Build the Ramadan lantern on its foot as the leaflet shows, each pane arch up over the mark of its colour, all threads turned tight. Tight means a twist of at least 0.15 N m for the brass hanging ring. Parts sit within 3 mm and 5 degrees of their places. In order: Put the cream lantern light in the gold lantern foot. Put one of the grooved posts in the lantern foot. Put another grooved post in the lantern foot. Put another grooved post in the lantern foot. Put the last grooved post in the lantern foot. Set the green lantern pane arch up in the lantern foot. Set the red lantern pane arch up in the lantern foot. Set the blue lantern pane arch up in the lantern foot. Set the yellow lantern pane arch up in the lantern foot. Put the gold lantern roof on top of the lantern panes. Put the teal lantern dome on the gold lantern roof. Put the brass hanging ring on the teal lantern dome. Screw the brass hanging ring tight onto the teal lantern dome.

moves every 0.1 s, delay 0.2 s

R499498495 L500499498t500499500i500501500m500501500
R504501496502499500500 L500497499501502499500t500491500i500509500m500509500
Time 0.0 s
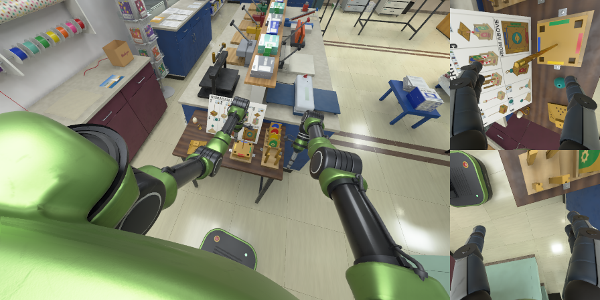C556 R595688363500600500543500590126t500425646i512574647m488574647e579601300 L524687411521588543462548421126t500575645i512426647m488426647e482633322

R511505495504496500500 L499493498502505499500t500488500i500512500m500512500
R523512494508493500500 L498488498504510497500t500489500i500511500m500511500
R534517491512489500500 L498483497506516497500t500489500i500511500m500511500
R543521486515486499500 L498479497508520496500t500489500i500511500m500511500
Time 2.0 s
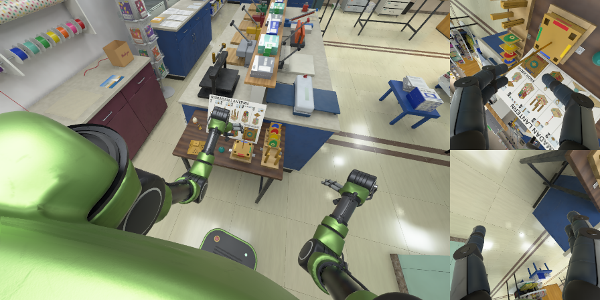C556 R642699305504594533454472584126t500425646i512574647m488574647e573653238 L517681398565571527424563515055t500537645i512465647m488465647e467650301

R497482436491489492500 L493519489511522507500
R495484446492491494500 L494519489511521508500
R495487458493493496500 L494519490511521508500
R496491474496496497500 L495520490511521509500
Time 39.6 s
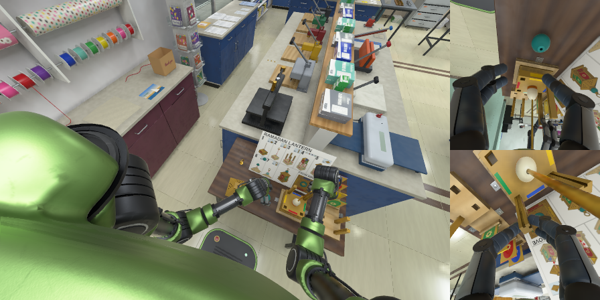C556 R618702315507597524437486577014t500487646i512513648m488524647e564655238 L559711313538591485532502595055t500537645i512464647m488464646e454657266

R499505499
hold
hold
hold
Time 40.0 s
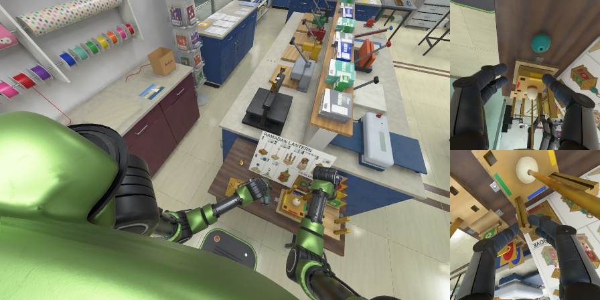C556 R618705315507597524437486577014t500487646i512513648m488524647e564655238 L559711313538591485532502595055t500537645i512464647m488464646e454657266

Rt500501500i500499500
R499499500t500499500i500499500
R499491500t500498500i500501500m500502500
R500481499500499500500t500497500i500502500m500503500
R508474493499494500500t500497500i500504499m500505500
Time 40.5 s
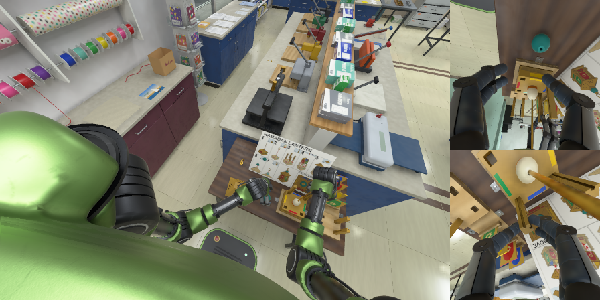C556 R618705315507597524437486577016t500486646i512514648m488524647e564655238 L559711313538591485532502595055t500537645i512464647m488464646e455657266

R516474486497489500500t500490500i500511499m500508500
R526481479495483501500i500509499m500505500
R531488475494479501500m500501500
R535495472494477500500m500496500
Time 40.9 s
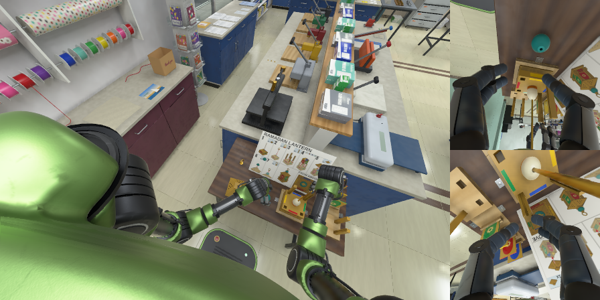C556 R621697312505597522432487572029t500479646i512520647m488530647e565655238 L559711313538591485532502595055t500537645i512464647m488464646e455657266

R536499471494477499500m500494500
R536502471494477499500m500494500
R535504471494477499500
R535505471494476498500
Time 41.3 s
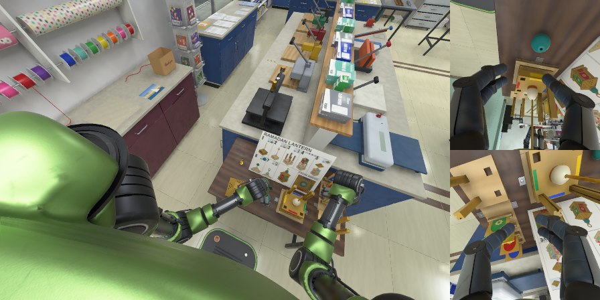C556 R632696304499599516416490554034t500475646i512524647m488527647e567655236 L559711313538591485532502595055t500537645i512464647m488464646e454657266

R535506471494476498500
R535508471494476497500
R534510472494477497500
R532512473494478497500
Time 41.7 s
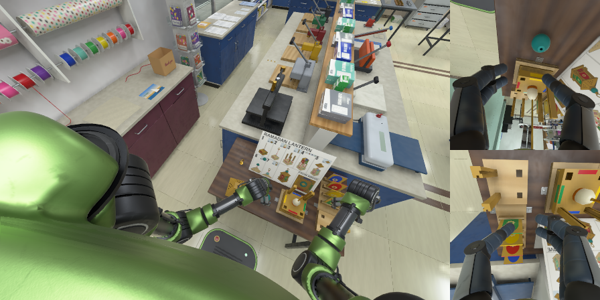C556 R644698294497600509405494530033t500475646i512524647m488524647e569655234 L559711313538591485532502595055t500537645i512464647m488464646e454657266

R529513476495479497500
R523512481496483497500
R515511486498488497500
R508507492499493498500
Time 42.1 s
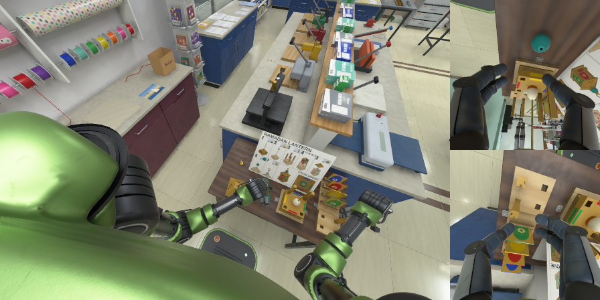C556 R654702286498600502400498506033t500475646i512524647m488524647e570655232 L559711313538591485532502595055t500537645i512464647m488464646e454657266

hold
hold
hold
hold
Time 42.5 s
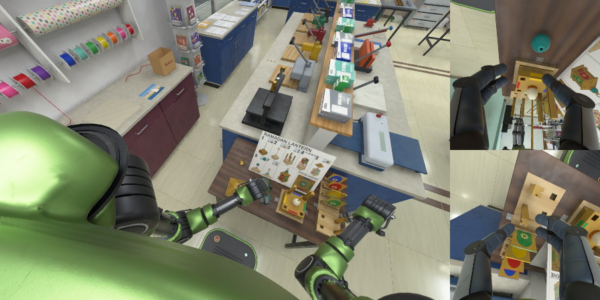C556 R657705283499600500400499497033t500475646i512524647m488524647e571655231 L559711313538591485532502595055t500537645i512464647m488464646e454657266

R499505499
R499511499500500499500
R499519499
R499522499
R499521499
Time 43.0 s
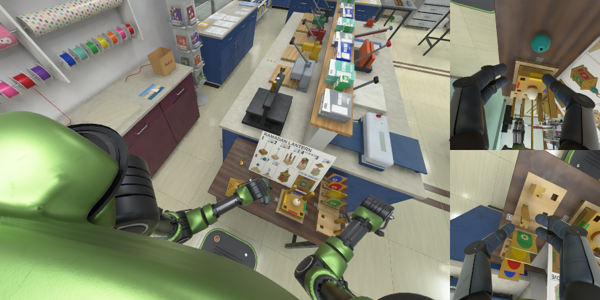C556 R657707283500600500400500497033t500475646i512524647m488524647e571655231 L559711313538591485532502595055t500537645i512464647m488464646e454657266

R499517500
R499510499
hold
hold
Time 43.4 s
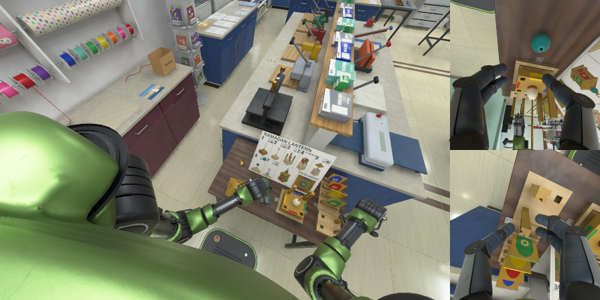C556 R657714283500600500400500497033t500475646i512524647m488524647e570655231 L559711313538591485532502595055t500537645i512464647m488464646e454657266

hold
R499499500
hold
Rt500509500m500494501
hold
Rt500510500m500493501
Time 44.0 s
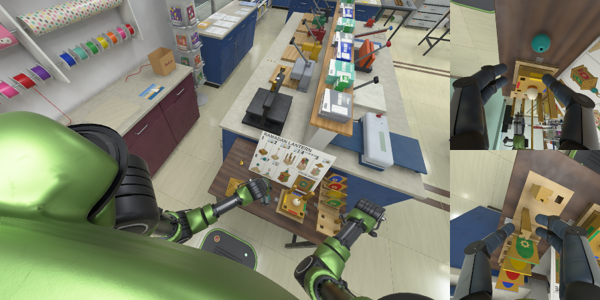C556 R658714283500600500400500497031t500476646i512524647m488523647e570655231 L559711313538591485532502595055t500537645i512464647m488464646e454657266

Rt500507499m500492499
Rm500492499
hold
Rt500502500m500494499
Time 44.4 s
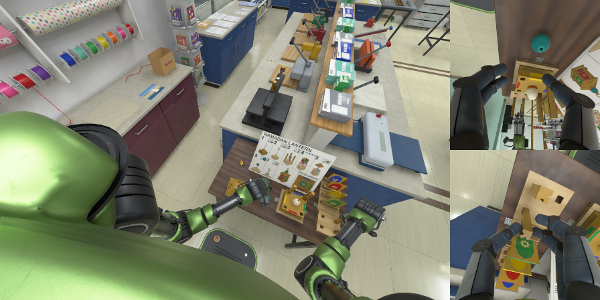C556 R658714283500600500400500497017t500486646i512524647m488516648e570655231 L559711313538591485532502595055t500537645i512464647m488464646e454657266

Rt500503499m500492497
Rt500505499m500490496
Rt500506499m500489496
Rt500508498m500488495
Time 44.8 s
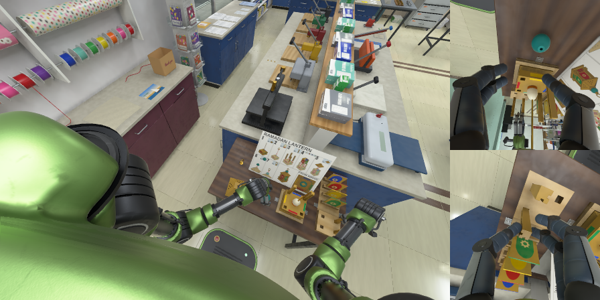C556 R658714283500600500400500497016t500486646i512524647m488513647e570655231 L559711313538591485532502595055t500537645i512464647m488464646e454657266

Rt500509497
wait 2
R499490499
R498481500
R491470501
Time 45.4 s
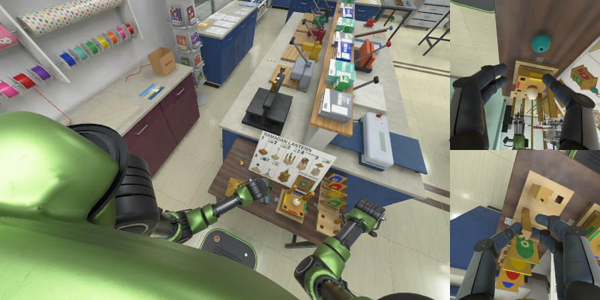C556 R658714283500600500400500497014t500487646i512524647m488513647e570655231 L559711313538591485532502595055t500537645i512464647m488464646e454657266

R481465504
R466464508
R453466512
R444469514
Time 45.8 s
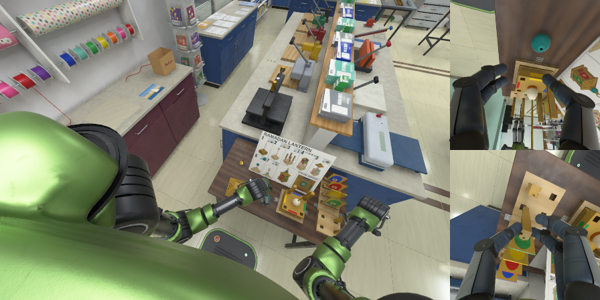C556 R654705284501600500400501497014t500487646i512524647m488513647e569655230 L559711313538591485532502595055t500537645i512464647m488464646e454657266

R440471515
R438473516
R437476516500500501500
R436478516
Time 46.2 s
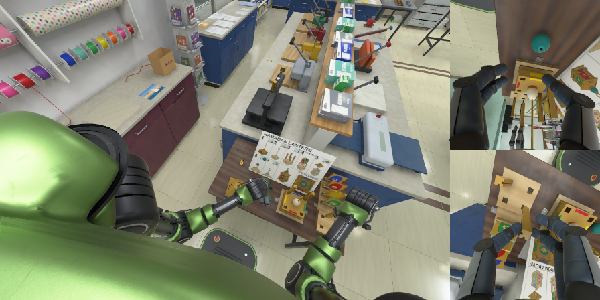C556 R638695289501600500400501497014t500487646i512525647m488513647e562657227 L559711313538591485532502595055t500537645i512464647m488464646e455657266

R436481516
R435484517
R434488517
R434494517
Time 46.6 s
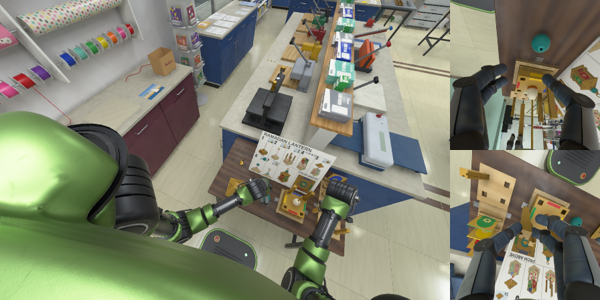C556 R617689294501600500400501497014t500487646i512525647m488513647e557657223 L559711313538591485532502595055t500537645i512464647m488464646e455657266

R435502517
R443514515
R453525512
R469529507
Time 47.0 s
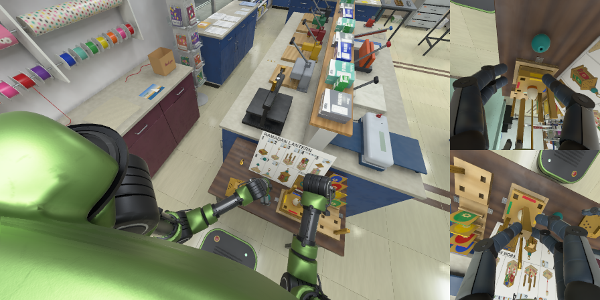C556 R597687300501600500400501497014t500487646i512525647m488513647e555657220 L559711313538591485532502595055t500537645i512464647m488464646e455657266

R482526504
R492517501
hold
hold
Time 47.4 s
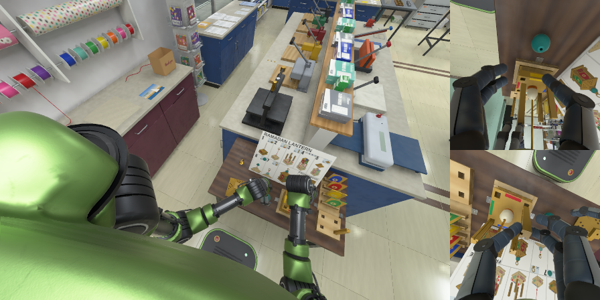C556 R587695302501600500400501497014t500487646i512525647m488513647e555657219 L559711313538591485532502595055t500537645i512464647m488464646e455657266

hold
hold
R500503497500499500500
R500506496
R499507495
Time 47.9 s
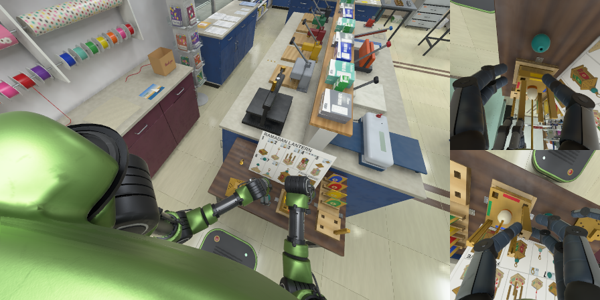C556 R586697303500600500400500497014t500487646i512525647m488513647e555657218 L559711313538591485532502595055t500537645i512464647m488464646e455657266

R499504497
hold
hold
hold
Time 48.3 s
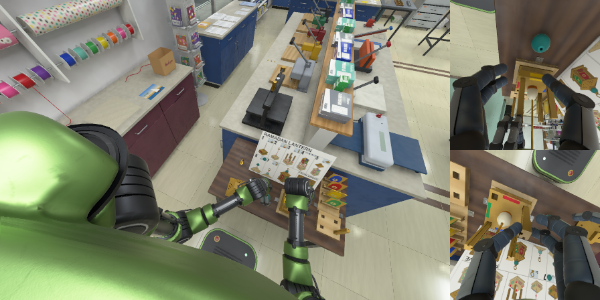C556 R586699302500600500400500496014t500487646i512525647m488513647e554657217 L559711313538591485532502595055t500537645i512464647m488464646e455657266

R499500499500499499500
hold
R499501499
R500502499
R500503499
R500503499
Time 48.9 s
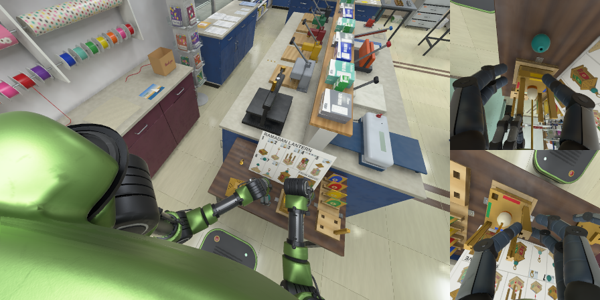C556 R586699302501600500400501496014t500487646i512525647m488513647e554657217 L559711313538591485532502595055t500537645i512464647m488464646e455657266

R499503499
R499504499
R499506499
R499507499
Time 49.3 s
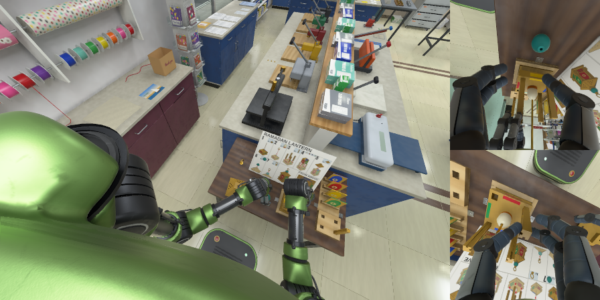C556 R586700301501600500400501496014t500487646i512525647m488513647e554657216 L559711313538591485532502595055t500537645i512464647m488464646e455657266

R500507499
R500507499
R500506499
R499507500
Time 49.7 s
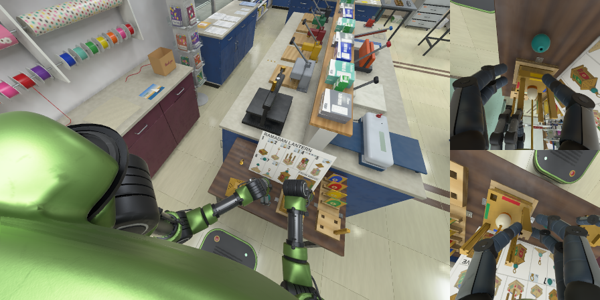C556 R586702301501600500400501496014t500487646i512525647m488513647e554657216 L559711313538591485532502595055t500537645i512464647m488464646e455657266

R499505500
hold
hold
hold
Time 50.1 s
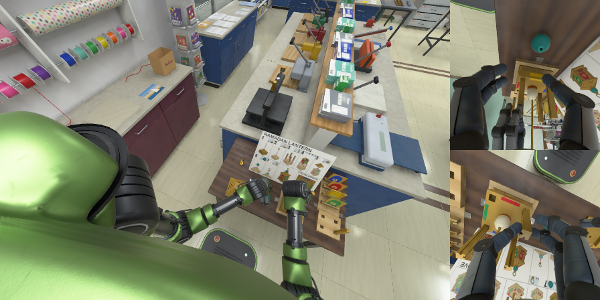C556 R586705302501600500400501496014t500487646i512525647m488513647e554657216 L559711313538591485532502595055t500537645i512464647m488464646e455657266

Rt500500499m500499500
R500499499t500499500m500499500
R499491499t500499500i500502500m500501500
R501482498t500498500i500503500m500502500
R510470494t500497500i500505500m500504500
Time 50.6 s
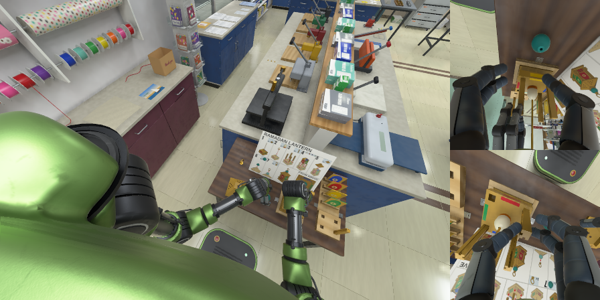C556 R587705302501600500400501496017t500486646i512525647m488514648e554657216 L559711313538591485532502595055t500537645i512464647m488464646e455657266

R522465488t500489499i500508500m500510499
R537469481i500505499
R549478475i500501499m500506499
R557488471i500496500
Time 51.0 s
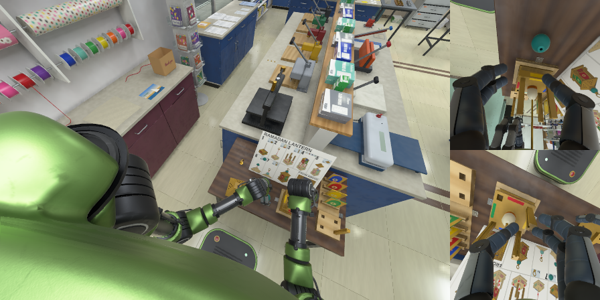C556 R592695299501600500400501496033t500477646i512532647m488522647e554657216 L559711313538591485532502595055t500537645i512464647m488464646e455657266

R560496469500501500500i500494500
R560502469i500493500
R560506469t500501500
R560509469
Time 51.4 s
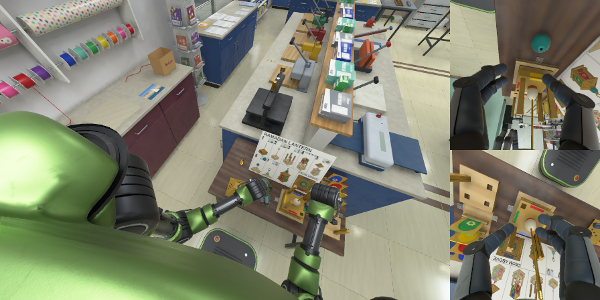C556 R611692290500600500400500496034t500474645i512527646m488524646e553657215 L559711313538591485532502595055t500537645i512464647m488464646e455657266

R560511469i500499500
R560514470
R559516470500501499500
R556518472
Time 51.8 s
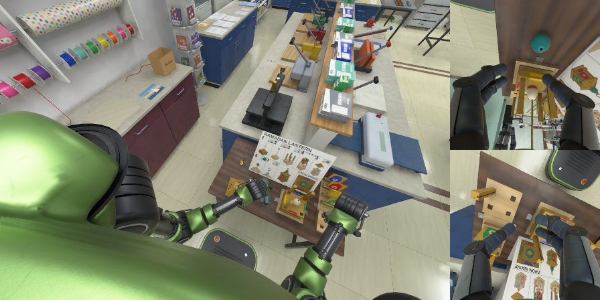C556 R628695281499600500400499496032t500475645i512524646m488524646e553657217 L559711313538591485532502595055t500537645i512464647m488464646e455657266

R550519474
R539517480
R527514486
R515508492
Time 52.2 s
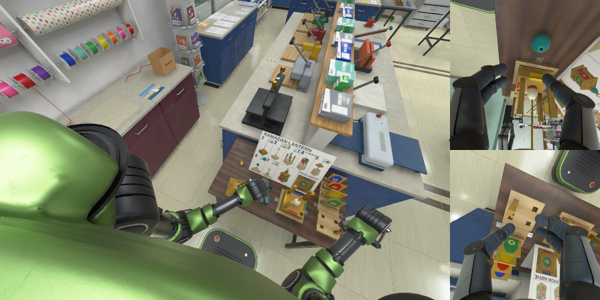C556 R646701272499600500400499497032t500475645i512524646m488524646e558657222 L559711313538591485532502595055t500537645i512464647m488464646e454657266

R506504496
hold
hold
hold
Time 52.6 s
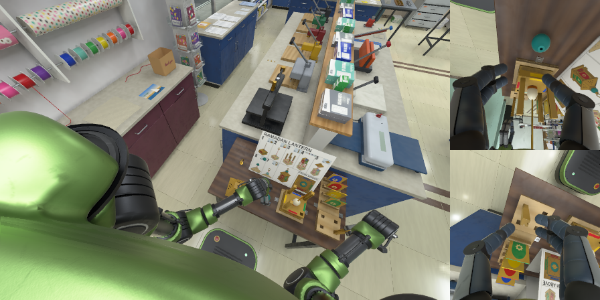C556 R651704269500600500400500497032t500475645i512524646m488524646e561657223 L559711313538591485532502595055t500537645i512464647m488464646e454657266

R499505500
R499512500
R499520500
R499523500
R498522499
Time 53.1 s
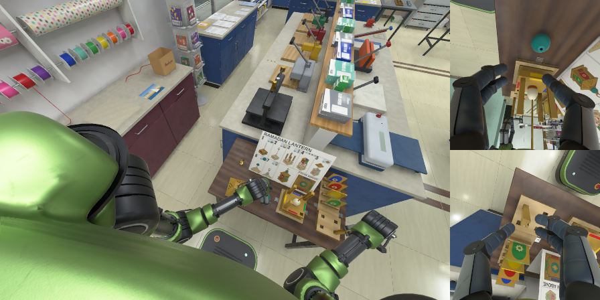C556 R651706270500600500400500497032t500475645i512524646m488524646e561657223 L559711313538591485532502595055t500537645i512464647m488464646e454657266

R498517499
R499510499
R499505499
hold
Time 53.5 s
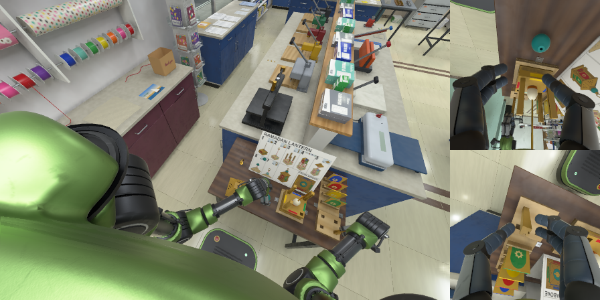C556 R651713270500600500400500497032t500475645i512524646m488524646e560657223 L559711313538591485532502595055t500537645i512464647m488464646e454657266

hold
hold
Rt500508501m500495501
hold
R499499500t500509500m500494501
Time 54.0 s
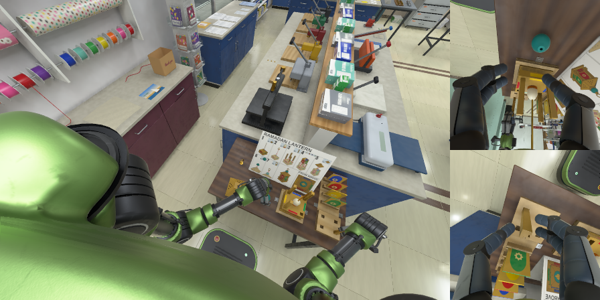C556 R651714270500600500400500497032t500475645i512524646m488524646e560657223 L559711313538591485532502595055t500537645i512464647m488464646e454657266

Rt500507499m500493500
Rm500492499
hold
Rt500502500m500494499
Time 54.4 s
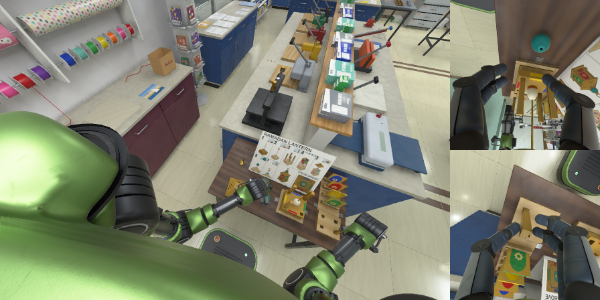C556 R651714270500600500400500497019t500485646i512524646m488518648e560657223 L559711313538591485532502595055t500537645i512464647m488464646e454657266

Rt500503500m500492498
Rt500505500m500491498
Rt500506499m500490497
Rt500507498m500489496
Rt500508496
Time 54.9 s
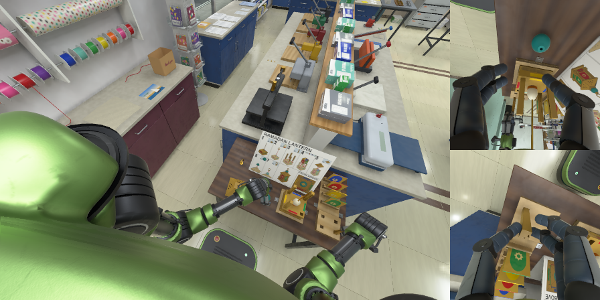C556 R651714270500600500400500497015t500486647i512524646m488513648e561657223 L559711313538591485532502595055t500537645i512464647m488464646e454657266

hold
hold
R499490499
R498480500
R491469503
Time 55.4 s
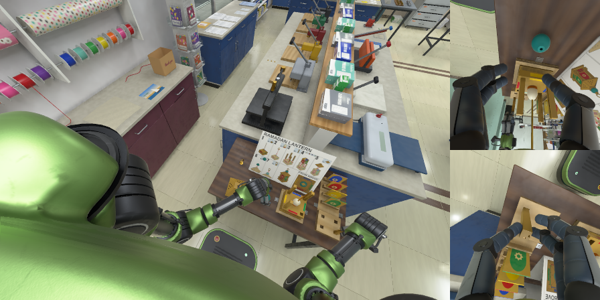C556 R651714270500600500400500497014t500487646i512524646m488513648e560657223 L559711313538591485532502595055t500537645i512464647m488464646e454657266

R481464508
R466466516
R453470523
R445476528
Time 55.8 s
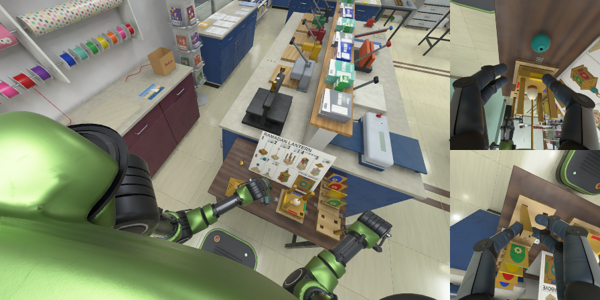C556 R649707271500600500400501497014t500488646i512524646m488513648e559657222 L559711313538591485532502595055t500537645i512464647m488464646e454657266

R440481530
R439485531
R439489530
R441494530
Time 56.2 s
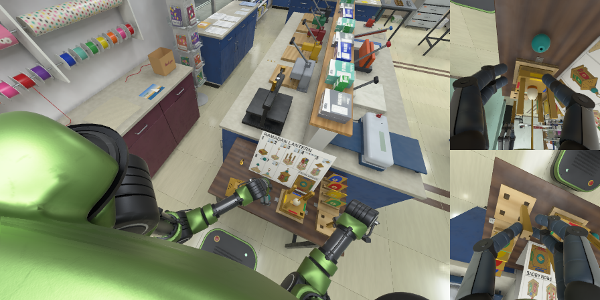C556 R634698279501600500400501497014t500488645i512524646m488513648e555657219 L559711313538591485532502595055t500537645i512464647m488464646e455657266

R446498527
R456502521
R469505515
R482505508
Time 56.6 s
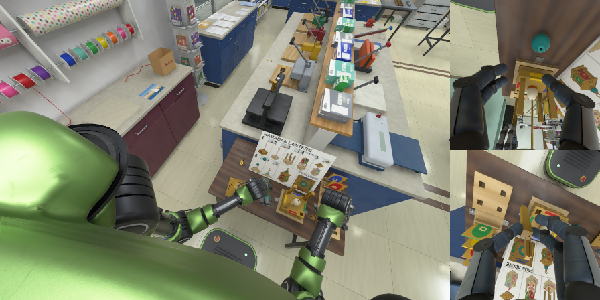C556 R613696290501600500400501497014t500488645i512524646m488513648e553657216 L559711313538591485532502595055t500537645i512464647m488464646e455657266

hold
R497500501
hold
hold
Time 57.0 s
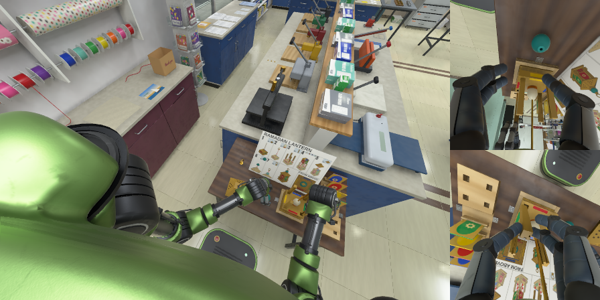C556 R607697293501600500400501497014t500488645i512524646m488513648e553657215 L559711313538591485532502595055t500537645i512464647m488464646e455657266

R500500499502499502500
R500500499503499504500
R501500498504498505500
R500499498504498505500
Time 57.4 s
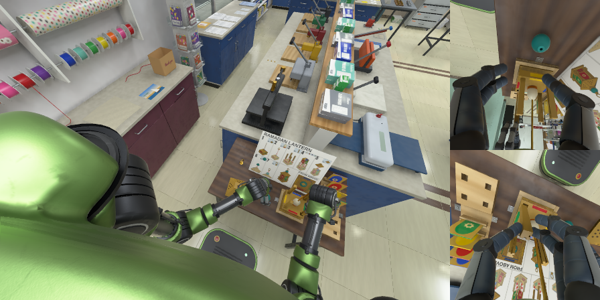C556 R607697293499600501400499497014t500488645i512524646m488513648e553657215 L559711313538591485532502595055t500537645i512464647m488464646e455657266

R500499498
hold
hold
hold
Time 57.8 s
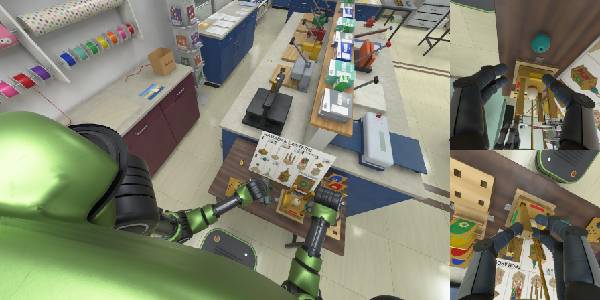C556 R607697293494600505400494495014t500488645i512524646m488513648e552657215 L559711313538591485532502595055t500537645i512464647m488464646e455657266

R500503498
R500505496499501500500
R500505496
hold
hold
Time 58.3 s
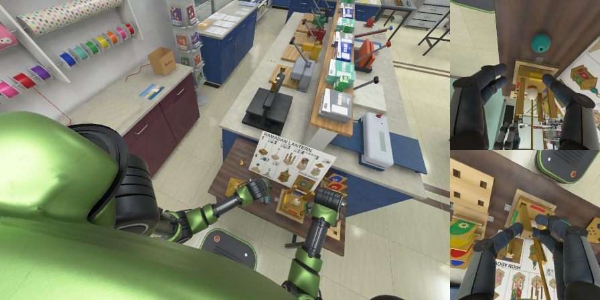C556 R608698292494600504400494495014t500488645i512524646m488513648e552657214 L559711313538591485532502595055t500537645i512464647m488464646e455657266

R499500499
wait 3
R499500499
R499501499501500499500
R499502499
R499503499
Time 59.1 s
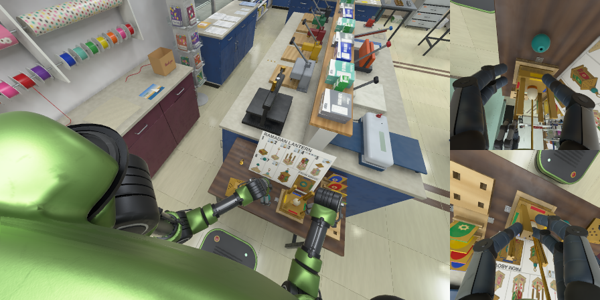C556 R608699292494600504400494496014t500488645i512524646m488513648e552657214 L559711313538591485532502595055t500537645i512464647m488464646e455657266

R499503500
R499504500
R499504500
R500505499
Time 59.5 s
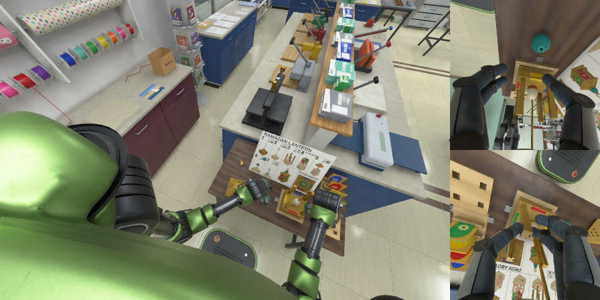C556 R607700292495600505400495496014t500488645i512524646m488513648e552657214 L559711313538591485532502595055t500537645i512464647m488464646e455657266

R500506499
R499507499
R499507499
R499507499
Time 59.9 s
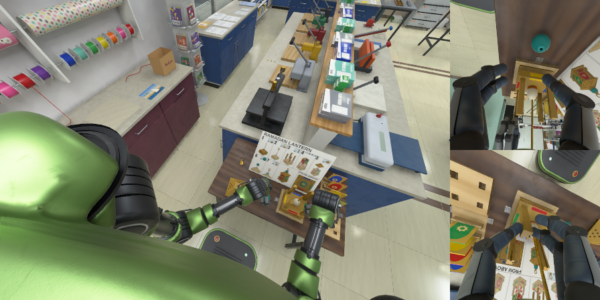C556 R608702292495600505400495496014t500488645i512524646m488513648e552657213 L559711313538591485532502595055t500537645i512464647m488464646e455657266

R499507499
R499506500
hold
hold
